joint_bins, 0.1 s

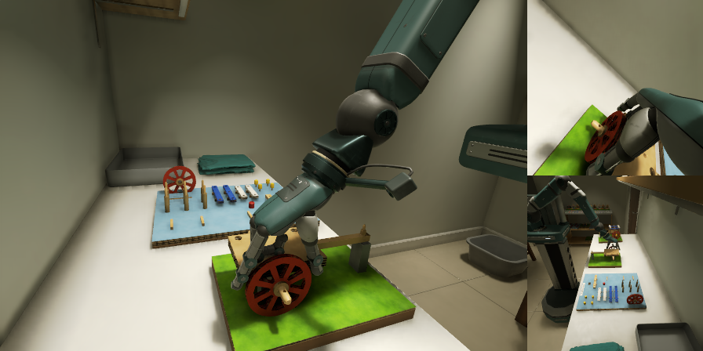R joints -88 48 103 -8 0, 66 597 92, 0 0 -100, 4 100 0, 71, tips 15 -11 123, 15 105 124, 7 44 69. Torso joints 708. Base. Camera -204 731 326, 89 -34 -30, -35 -94 5

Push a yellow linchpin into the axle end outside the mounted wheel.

128 127 128 129 128 189 130 128 128 128 128 128 128 128 128 128 128 128 128
